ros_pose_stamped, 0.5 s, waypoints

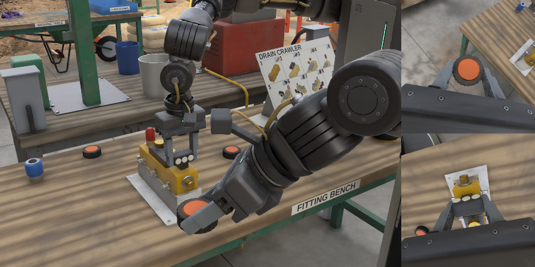R 546 6 971, 0 0 -100, 89 46 0, 53. L 520 410 1102, 64 -28 -71, -41 -91 0, 54. Base. Camera 540 888 1448, -4 -90 -42, -100 5 -1
right_pose: {position: {x: 0.5458, y: 0.0056, z: 0.9711}, orientation: {x: -0.519, y: -0.855, z: 0.001, w: 0.001}}
right_gripper: {position: 0.0526}
left_pose: {position: {x: 0.5204, y: 0.4095, z: 1.1024}, orientation: {x: 0.904, y: -0.193, z: 0.373, w: 0.077}}
left_gripper: {position: 0.0544}
base: {forward: 0.0000, left: 0.0000, turn_left: 0.000}

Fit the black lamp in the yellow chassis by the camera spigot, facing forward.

right_pose: {position: {x: 0.5459, y: 0.0053, z: 0.9583}, orientation: {x: -0.519, y: -0.855, z: 0.000, w: 0.000}}
right_gripper: {position: 0.0430}
left_pose: {position: {x: 0.5203, y: 0.4096, z: 1.1025}, orientation: {x: 0.904, y: -0.193, z: 0.373, w: 0.077}}
left_gripper: {position: 0.0446}
base: {forward: 0.0000, left: 0.0000, turn_left: 0.001}
